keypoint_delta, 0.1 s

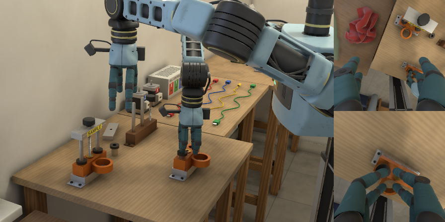R 84 546 1134, -1 100 -1, -8 0 100, 8, tips 19 -10 130, 19 14 131, -19 14 131, -19 -14 131. L -91 345 992, 0 100 0, 3 0 100, 112, tips 19 66 131, 19 -66 131, -19 -66 131, -19 66 131. Base. Camera 1477, 1 36 93, 100 -4 0

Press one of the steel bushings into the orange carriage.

R499512498506501487503500518t500484505i500500500m500500500r500500500 L499500500500501500500501500 B500500500
